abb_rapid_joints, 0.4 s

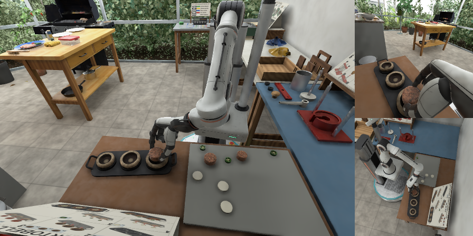R joints 2 3 121 -73 85 136, 498 -208 67, 35 -31 -88, -65 -76 1, 33, tips 22 30 177, 22 104 178, 9 64 89, -14 61 79, -31 60 72. Torso joints 340. Camera 890 -6 580, -75 -22 -63, -25 97 -3
MoveAbsJ [2.1,2.8,120.8,-72.8,84.7,135.7], vmax, fine, tool0;
g_MoveTo 32.7;
Set_thumb [22.5,29.6,176.6];
Set_index [22.0,103.5,178.1];
Set_middle [9.0,63.6,89.1];
Set_ring [-14.3,60.7,79.1];
Set_little [-31.3,59.9,72.0];
Set_torso [340.0];

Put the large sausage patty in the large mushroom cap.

MoveAbsJ [2.1,3.8,121.6,-72.6,83.1,137.7], vmax, fine, tool0;
g_MoveTo 36.0;
Set_thumb [22.4,26.8,176.6];
Set_index [21.7,106.1,178.1];
Set_middle [9.1,63.7,89.1];
Set_ring [-14.5,61.1,78.6];
Set_little [-30.5,59.2,72.9];
